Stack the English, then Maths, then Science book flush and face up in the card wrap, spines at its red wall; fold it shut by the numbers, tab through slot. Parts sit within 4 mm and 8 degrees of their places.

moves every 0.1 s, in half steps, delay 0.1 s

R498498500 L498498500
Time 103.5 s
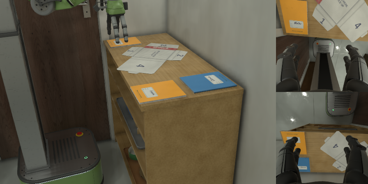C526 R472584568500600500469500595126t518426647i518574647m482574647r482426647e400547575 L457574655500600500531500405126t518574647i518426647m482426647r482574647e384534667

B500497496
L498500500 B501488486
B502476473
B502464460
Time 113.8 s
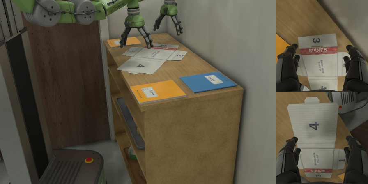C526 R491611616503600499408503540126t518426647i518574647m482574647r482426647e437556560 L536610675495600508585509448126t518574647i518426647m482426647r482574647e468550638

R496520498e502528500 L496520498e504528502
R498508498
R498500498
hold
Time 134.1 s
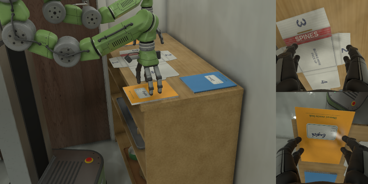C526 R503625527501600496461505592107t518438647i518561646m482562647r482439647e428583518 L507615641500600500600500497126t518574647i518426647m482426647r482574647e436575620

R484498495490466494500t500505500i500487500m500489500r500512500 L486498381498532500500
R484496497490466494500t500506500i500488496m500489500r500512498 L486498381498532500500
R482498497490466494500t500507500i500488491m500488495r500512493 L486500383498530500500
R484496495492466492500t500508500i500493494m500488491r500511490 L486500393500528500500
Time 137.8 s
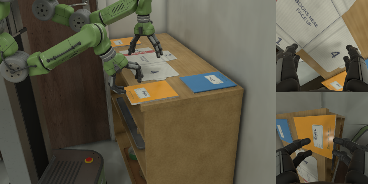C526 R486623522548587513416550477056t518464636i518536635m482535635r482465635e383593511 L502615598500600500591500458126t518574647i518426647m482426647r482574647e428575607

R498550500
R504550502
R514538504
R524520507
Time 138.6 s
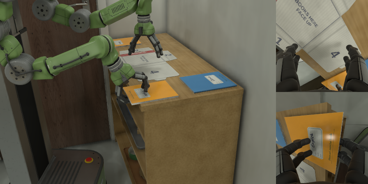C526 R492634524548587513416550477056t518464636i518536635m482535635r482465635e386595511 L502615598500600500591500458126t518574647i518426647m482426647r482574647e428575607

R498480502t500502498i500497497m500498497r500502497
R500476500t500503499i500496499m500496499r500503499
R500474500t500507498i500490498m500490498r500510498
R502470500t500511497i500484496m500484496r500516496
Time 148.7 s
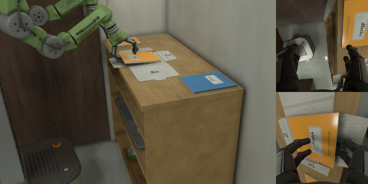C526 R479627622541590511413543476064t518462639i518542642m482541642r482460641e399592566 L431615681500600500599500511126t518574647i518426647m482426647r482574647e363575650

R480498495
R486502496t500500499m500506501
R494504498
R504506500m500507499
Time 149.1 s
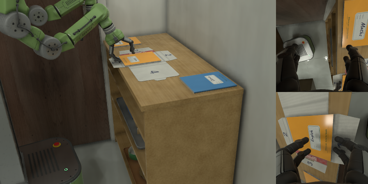C526 R476626622541590512413543476067t518459643i518541643m482540647r482459643e396592564 L431615681501600500599500511126t518574647i518426647m482426647r482574647e363575650

R510506500m500507498
R516506503m500506498
R520506503
R520508503m500501499
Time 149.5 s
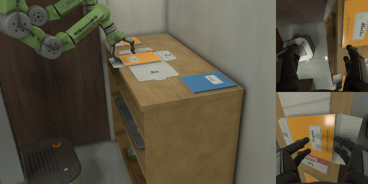C526 R478626622540591512412542476066t518459642i518541643m482546645r482459643e398592565 L430615681501600500599499511126t518574647i518426647m482426647r482574647e363575650

R516508503m500498500
R512506500m500497500
Rm500496500
R504504498m500496501
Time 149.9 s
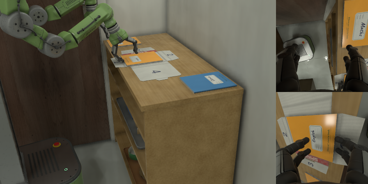C526 R481626623540591512412541476066t518459642i518541643m482547643r482459643e400591567 L431615681501600500599499511126t518574647i518426647m482426647r482574647e363575650

Rm500496501
Rm500496501
hold
Rm500497501
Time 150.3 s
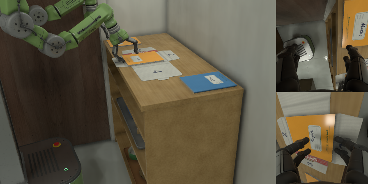C526 R481626623540591512412542476066t518459642i518541643m482543644r482459643e400591567 L431615681501600500599499511126t518574647i518426647m482426647r482574647e363575650

hold
hold
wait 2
R504502500
R506502500
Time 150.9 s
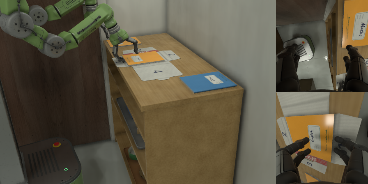C526 R481626623540591512412542476066t518460642i518541643m482542644r482459643e400591567 L431615681501600500599499511126t518574647i518426647m482426647r482574647e363575650

R506502500m500499500
R506502498
R506502498
R506500500
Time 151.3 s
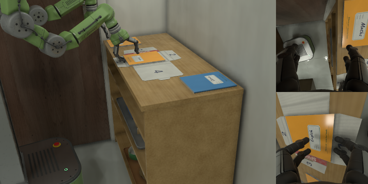C526 R482627623540591512413542476066t518460642i518541643m482541644r482459643e401591567 L431615681501600500599499511126t518574647i518426647m482426647r482574647e363575650

R506500500
R506500500
R506500500m500501500
hold
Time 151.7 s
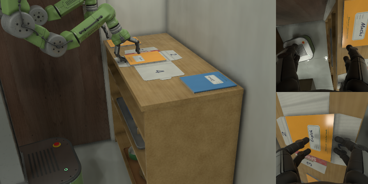C526 R484627624540591512412542476066t518460642i518541643m482541644r482459643e402591568 L431615681501600500599499511126t518574647i518426647m482426647r482574647e363575650

R502500500
hold
hold
R496500498
R490492498
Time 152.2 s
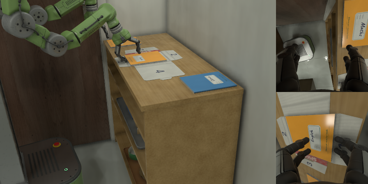C526 R484626624540591512412542476066t518460642i518541643m482542644r482459643e402590568 L431615681501600500599499511126t518574647i518426647m482426647r482574647e363575650

R486466496
R486442496m500500499
R490442496m500499499
R494460498
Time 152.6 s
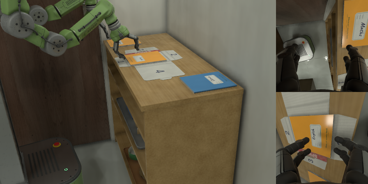C526 R482620623541590512413543476066t518459642i518541643m482542644r482459643e402589568 L431615681500600500599500511126t518574647i518426647m482426647r482574647e363575650

R498478500
hold
hold
hold
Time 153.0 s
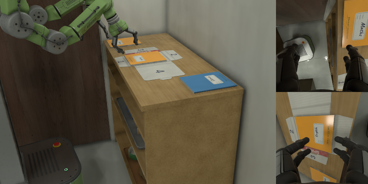C526 R482615623541591512413542476066t518459642i518541643m482541643r482459643e402588569 L431615681500600500599500511126t518574647i518426647m482426647r482574647e363575650

R498498498
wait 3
R500506500498500506500t500504495i500495493m500496493r500505493
R502512500498502510500t500505493
R508522500495502518500t500504497i500499500m500499500r500501500
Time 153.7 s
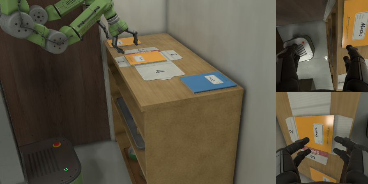C526 R482615623539591511412541476063t518461641i518540641m482539641r482461641e403587569 L431615681501600500599499511126t518574647i518426647m482426647r482574647e363575650

R508530500495502524500t500506500i500491500m500491500r500508500
R506524500495502520500t500498502i500499498m500499498r500501498
R504516498496502514500t500501499i500498499m500499499r500501499
Rt500507499i500489496m500489496r500511496
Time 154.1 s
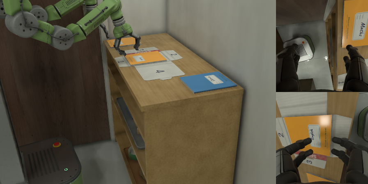C526 R483621623526596507407527476050t518466638i518532638m482532638r482468638e409584573 L431615681500600500599500511126t518574647i518426647m482426647r482574647e363575650

R498500500t500499499i500502499m500502499r500498499
Rt500501499i500498498m500497498r500503498
Rt500495499i500508500m500507500r500493500
Rr500495500
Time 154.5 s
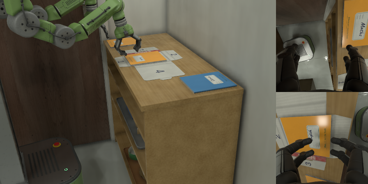C526 R483622623524597506406524476048t518467637i518531636m482531636r482469636e411584574 L431615681501600500599499511126t518574647i518426647m482426647r482574647e363575650

Rt500498499
hold
Rm500501500
R498500498
R498506498
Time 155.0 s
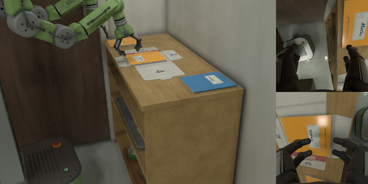C526 R483622623524597506406524476055t518465636i518536636m482535636r482465636e411584574 L431615681500600500599500511126t518574647i518426647m482426647r482574647e363575650

R498514498
R498526498
R500536498502498500500
R504532500
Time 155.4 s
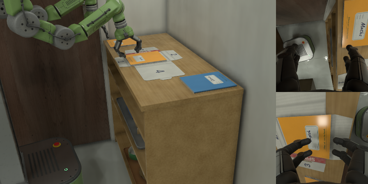C526 R483625623524597506406524476055t518465635i518536636m482535636r482464636e410585573 L431615681500600500599500511126t518574647i518426647m482426647r482574647e363575650

R510524502
R512512502500500500500
R510502500
R508498500
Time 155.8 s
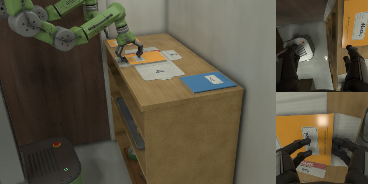C526 R485631624523597507406524476055t518465635i518536635m482535636r482464636e411586573 L431615681501600500599499511126t518574647i518426647m482426647r482574647e363575650

R508500500
R508500500
R508500500
R510498502
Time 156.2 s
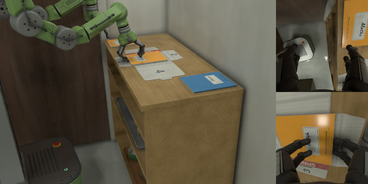C526 R487631624523597507406524476055t518465635i518536635m482536636r482464636e413585574 L431615681501600500599499511126t518574647i518426647m482426647r482574647e363575650

R510498502i500499500
R508500500
R504500500
hold
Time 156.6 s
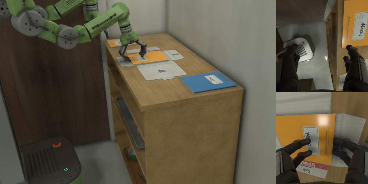C526 R489631625523597507406524476055t518465635i518536635m482536636r482464636e414585575 L431615681500600500599500511126t518574647i518426647m482426647r482574647e363575650

hold
R496498498
R494492498
R490466498
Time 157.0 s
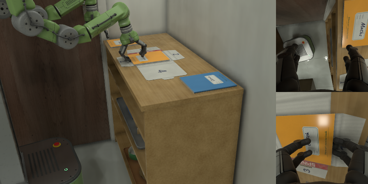C526 R489631625523597507406524476055t518465635i518536635m482536636r482464636e414585575 L431615681500600500599500511126t518574647i518426647m482426647r482574647e363575650

R488442498
R490444498
R494462498
R498482498
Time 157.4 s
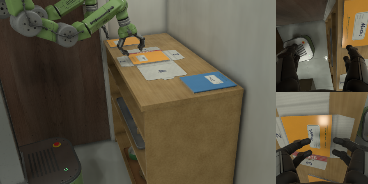C526 R487621624523597507406524476055t518465635i518535635m482536636r482464636e414583575 L431615681501600500599499511126t518574647i518426647m482426647r482574647e363575650

hold
hold
hold
hold
R498502500
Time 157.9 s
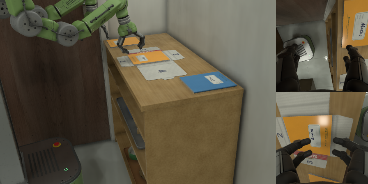C526 R487620624523597507406524476055t518465635i518535635m482536636r482464636e414582575 L431615681500600500599500511126t518574647i518426647m482426647r482574647e363575650

R498508498
R498510498
R498510498
hold
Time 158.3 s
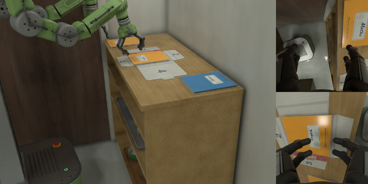C526 R487621624523597507406524476055t518465635i518535635m482536636r482464636e414582575 L431615681500600500599500511126t518574647i518426647m482426647r482574647e363575650

hold
hold
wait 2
R498506498500502500500
R498514498
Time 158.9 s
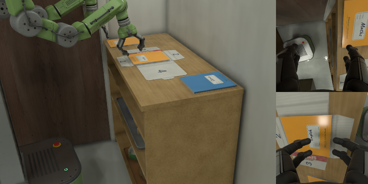C526 R487622624523597506406524476055t518465635i518535635m482536636r482464636e414583575 L431615681500600500599500511126t518574647i518426647m482426647r482574647e363575650

R498526500
R500534500
R506532500
R510524500
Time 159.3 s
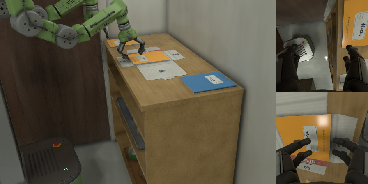C526 R487628624523597506406524476055t518465635i518535635m482536636r482464636e413584575 L431615681501600500599499511126t518574647i518426647m482426647r482574647e363575650

R510514500
R510504502
R508498500
R508498500
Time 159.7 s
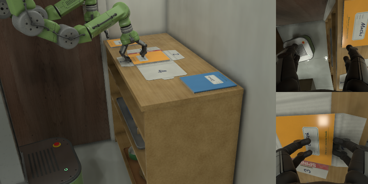C526 R490631625523597506406524476055t518465635i518535635m482536636r482464636e415585575 L431615681501600500599499511126t518574647i518426647m482426647r482574647e363575650

R508498500
R508498502
R506500502i500501500
R504500500
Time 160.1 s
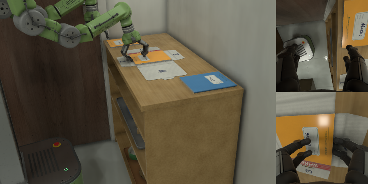C526 R492631625523597506406524476055t518465635i518535635m482536636r482464636e416584576 L431615681500600500599500511126t518574647i518426647m482426647r482574647e363575650

hold
hold
R496498498
R492490498i500499500
R490466498
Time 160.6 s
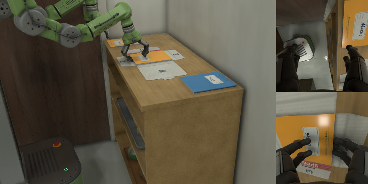C526 R492631625523597506406524476056t518465635i518536635m482536636r482464636e416584576 L431615681501600500599500511126t518574647i518426647m482426647r482574647e363575650

R490444496498500500500
R492446498
R494462500
R496482500
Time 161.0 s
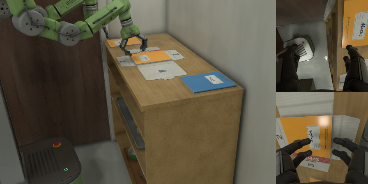C526 R490621625523597506406524476055t518465635i518536635m482536636r482464636e416581577 L431615681501600500599499511126t518574647i518426647m482426647r482574647e363575650

R500492498
hold
hold
hold
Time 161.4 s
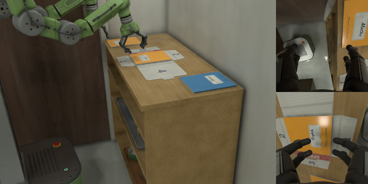C526 R490619625523597506406524476055t518465635i518536635m482536636r482464636e417580577 L431615681500600500599500511126t518574647i518426647m482426647r482574647e363575650

Lt500501499i500498499m500498499r500502499
Lt500509495i500491496m500491496r500509496
Lt500519488i500481489m500481489r500519489
Lt500524484i500476485m500476485r500524485
Lt500518486i500480486m500480486r500520486
Lt500509491
